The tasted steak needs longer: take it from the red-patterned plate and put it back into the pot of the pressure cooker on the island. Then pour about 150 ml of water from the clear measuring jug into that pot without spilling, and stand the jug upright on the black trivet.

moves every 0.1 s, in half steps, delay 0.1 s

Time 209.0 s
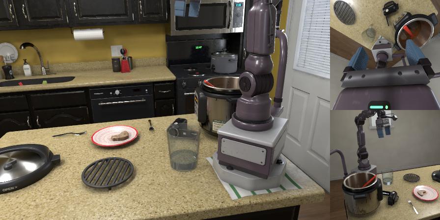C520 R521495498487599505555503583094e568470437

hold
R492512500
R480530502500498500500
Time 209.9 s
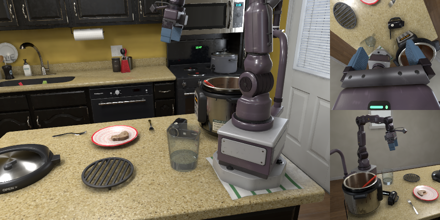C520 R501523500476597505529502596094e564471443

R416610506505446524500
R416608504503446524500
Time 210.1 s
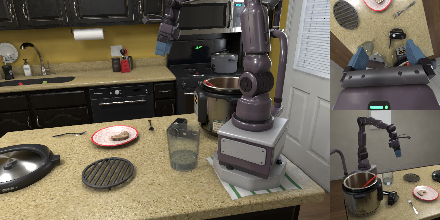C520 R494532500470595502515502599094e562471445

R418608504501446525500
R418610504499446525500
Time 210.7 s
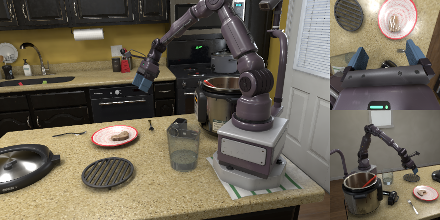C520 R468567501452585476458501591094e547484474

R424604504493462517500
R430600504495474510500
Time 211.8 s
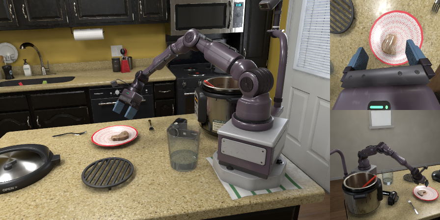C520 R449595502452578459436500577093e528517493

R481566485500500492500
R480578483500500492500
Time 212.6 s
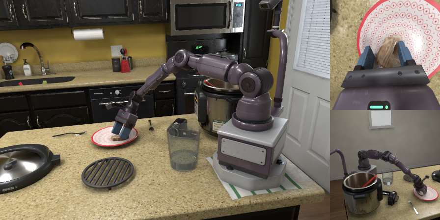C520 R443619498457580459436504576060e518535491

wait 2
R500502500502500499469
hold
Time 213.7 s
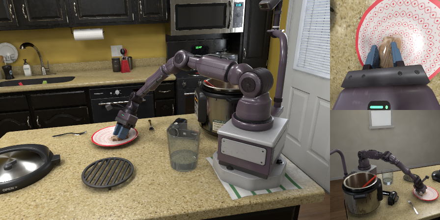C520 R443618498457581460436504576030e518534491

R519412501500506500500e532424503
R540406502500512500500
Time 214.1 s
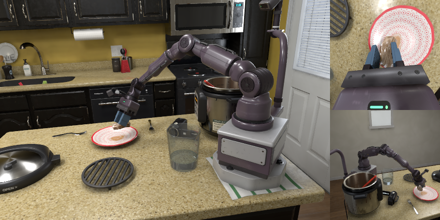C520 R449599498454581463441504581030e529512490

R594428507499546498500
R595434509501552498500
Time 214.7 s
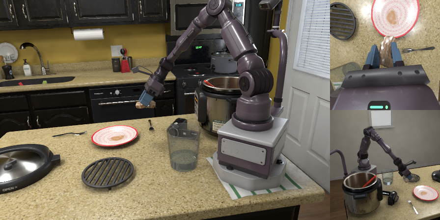C520 R476579501444582490486503599030e551487480

R593442510499556498500
R593440510501556498500
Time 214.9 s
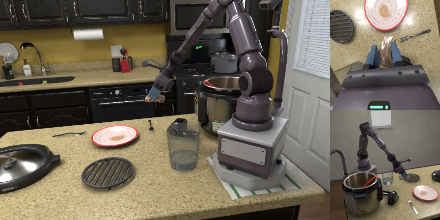C520 R486573501443582502508503600030e557479471

R593440512501556498500
R595442511499558498500
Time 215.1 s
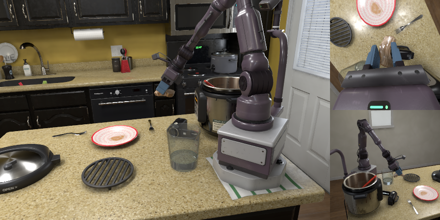C520 R496567502446583514528502596030e562474459

R599444510499558498500
R601448509499556496500
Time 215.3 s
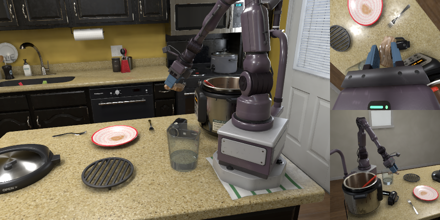C520 R509559504452583528552502586030e566470440

R603454511499556496500
R607462510499558498500
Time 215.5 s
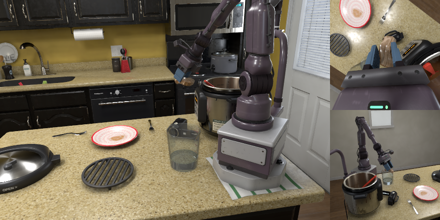C520 R517555504457583535564501577030e567470434

R613468508499556498500
R619474508497554497500e499514440
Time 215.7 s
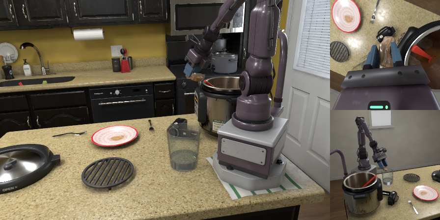C520 R528551505466584543579501562030e568471424

R626480508497550497500e508510458
R624488509499538498500e511508474
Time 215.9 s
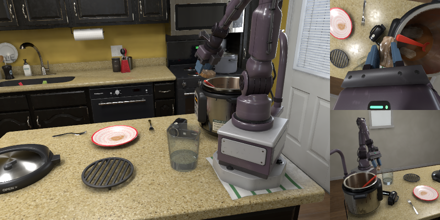C520 R544548506478585548591501541030e568473415

R615494507499526498500e515504487
R591498504499514498500
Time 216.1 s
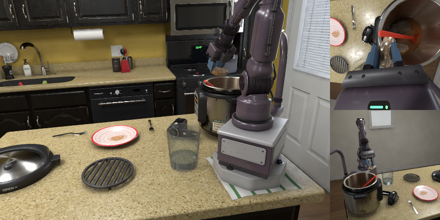C520 R553547506483584551595500532030e568473414

R561500502499506498500
R532500503
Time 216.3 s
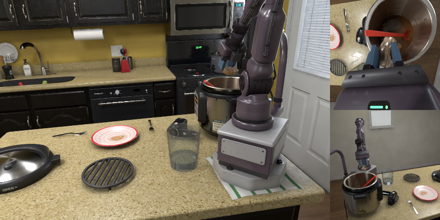C520 R565547506486585551597500526030e570474413

hold
R502500501
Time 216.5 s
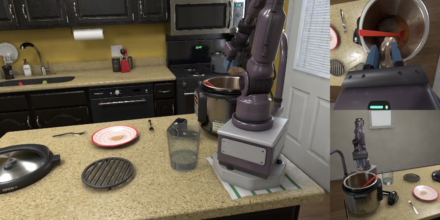C520 R567547507487585551597500525030e570474414

hold
R500502500498500501500
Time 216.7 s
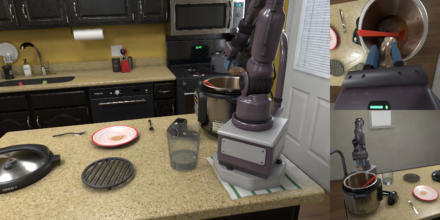C520 R568547507487585551597500525030e570474414

R500508500491500498500
R501516502482498497500
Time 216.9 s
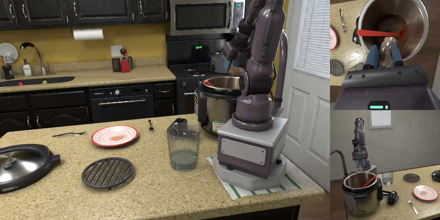C520 R568547507487586549597500525030e570473415

R501528502472498496500
R500536500463498494500e505486572
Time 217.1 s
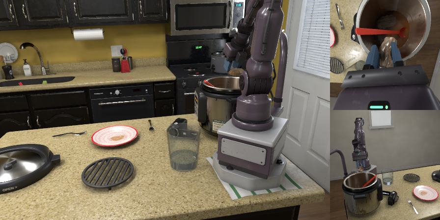C520 R568550507488591540597501526030e570472421

R500538500458498494500
R500538500458500494500
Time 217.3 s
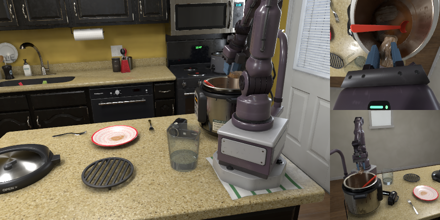C520 R568554507490596526596503527030e570470429

R502548501461500495500
R502560499465500496500
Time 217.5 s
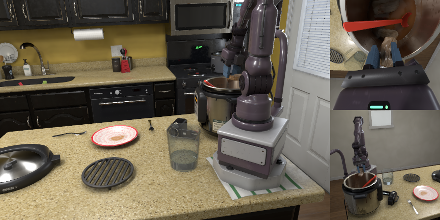C520 R568558507491599515597505526030e570470434

R500574500476500497500
R500582500489500497500
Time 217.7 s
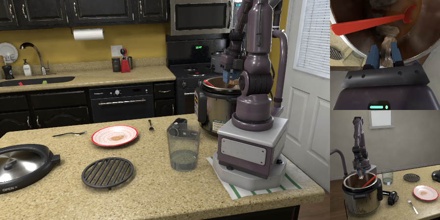C520 R568565507493600503597507525030e570470443

R500586500
R500582500500500500500
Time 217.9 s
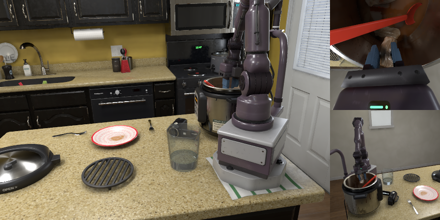C520 R568574507493600500597506525030e569472452

R499570498
R500556500
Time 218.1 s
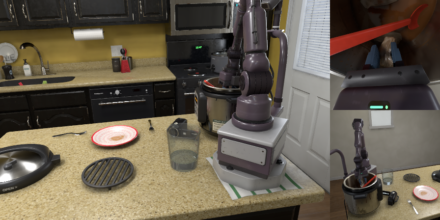C520 R568584507493600499597507525030e569475463

R500546500
R500538500
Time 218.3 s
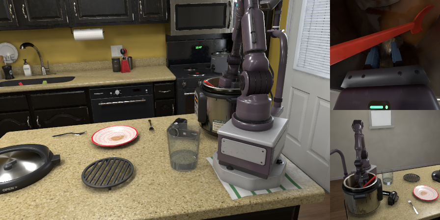C520 R568589507493600500597507525030e569477468

R500522500e494510521
hold
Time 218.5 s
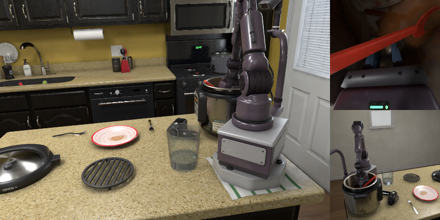C520 R568592507493600500597507525030e569478469

hold
hold
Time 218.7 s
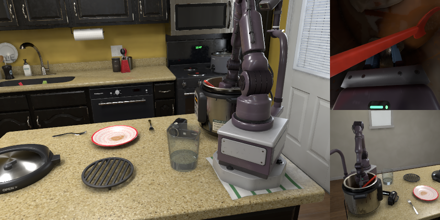C520 R568592507493600500597507525030e568478470

hold
R500500500500500500517
hold
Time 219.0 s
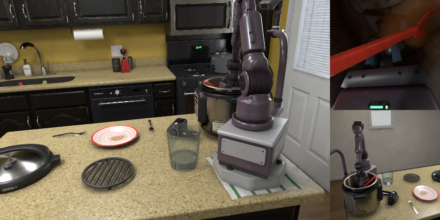C520 R568592507493600500597507525030e568478470

hold
hold
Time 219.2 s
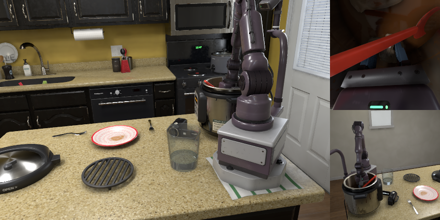C520 R568592507493600500597507525047e568478470

hold
hold
R500476500
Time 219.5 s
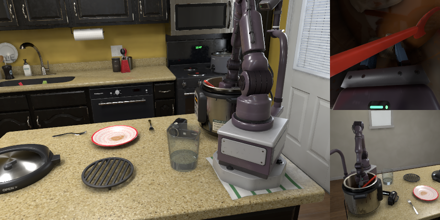C520 R568592507493600500597507525047e568478470

R500448500
R501414502
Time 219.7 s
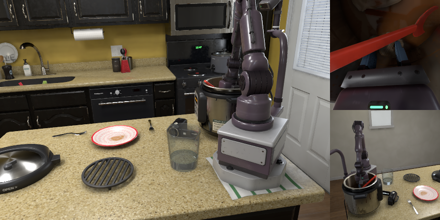C520 R568587507493600500597507525047e568476465

R500390500500498500500
R498372501500494500500
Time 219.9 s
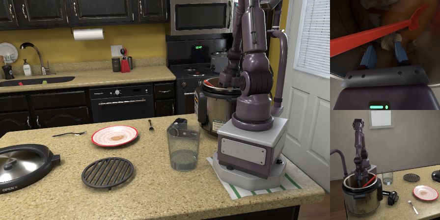C520 R568575507493600500596507526047e568473455

R490370501502486501500
R471394500507466502500
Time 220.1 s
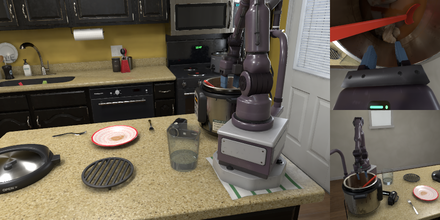C520 R567565507493600500596507528047e569471450

R450428500512446505500
R442464501512436507500
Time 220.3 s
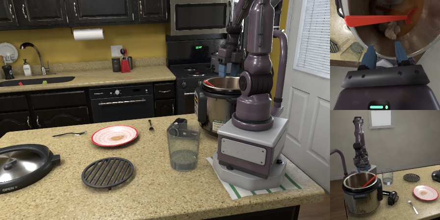C520 R564555507492600503591506542047e570470441

R443488498513436509500
R445500498512436511500
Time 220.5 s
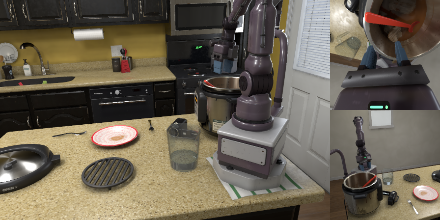C520 R556552507487599506574506567047e570470437

R448506499510436514500
R449508497508436514500
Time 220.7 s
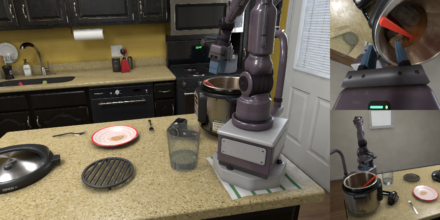C520 R550552507481598506556506583047e570470438

R448508495508436514500
R449508490507436515500
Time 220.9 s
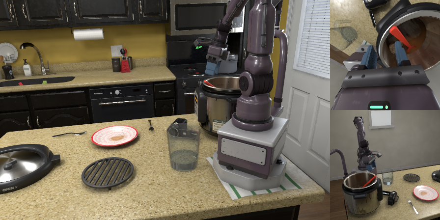C520 R545553506475597504535505594047e569470440

R450508488505436515500
R451508483503436516500
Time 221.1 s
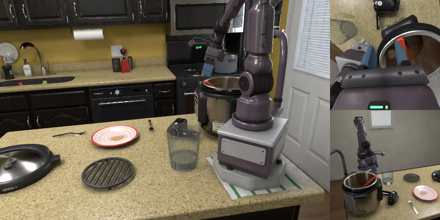C520 R540554505470595499512505599047e568470442

R452510481501436516500
R455510476499436517500
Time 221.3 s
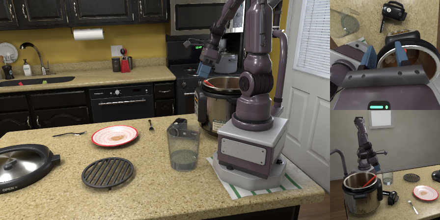C520 R534555503465593491488505599047e567471445

R458510473499436517500
R460512470496436516500
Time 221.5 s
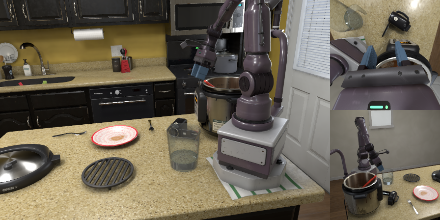C520 R530556500463591482465504593047e566471448

R461512468494436514500
R464512465492436515500
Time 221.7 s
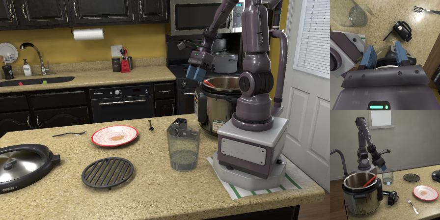C520 R527557498463589474449503586047e565471450

R470512461489436514500
R471514461487436512500
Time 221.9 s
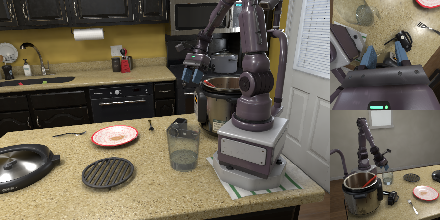C520 R522559493467586460426502567047e561473456

R473514460486436510500
R475516459486436508500e477518540
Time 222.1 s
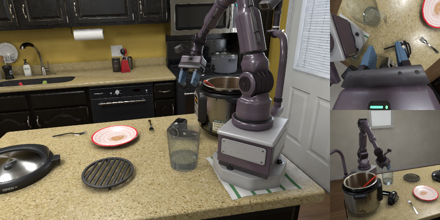C520 R520560490472583451415502552047e560474458

R476516461485436507500e475520541
R478518463485438505500
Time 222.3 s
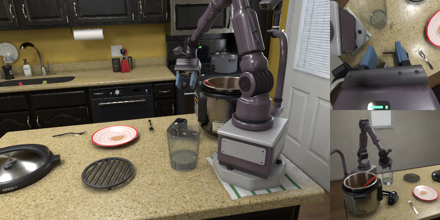C520 R517561485483579442405502530047e557476462

R478520463485438505500
R478524461484436503500
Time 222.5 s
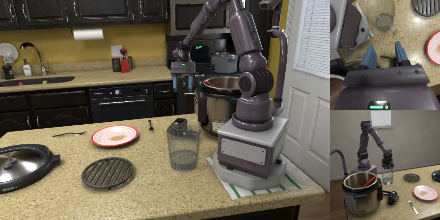C520 R515563481496576435400501508047e554478466

R475528457485438498500
R466540450487444498500
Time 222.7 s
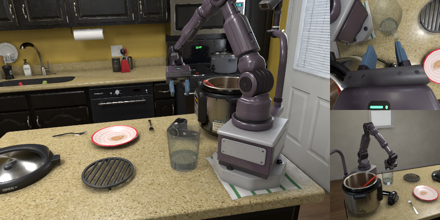C520 R512567476516571431402501478047e546483472

R460552443489454497500
R464550450493472498500
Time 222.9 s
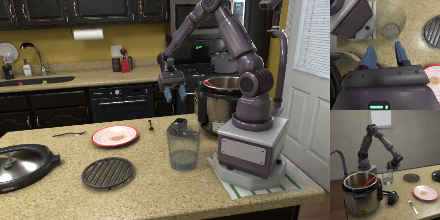C520 R507572470529567432408500461047e540487474

R473538466
R487520483
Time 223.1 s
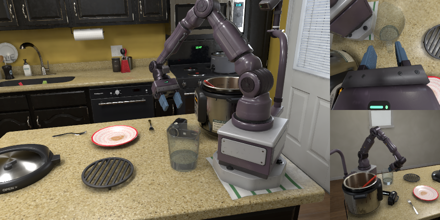C520 R505577466533566433410500456047e536490475

hold
R499500498
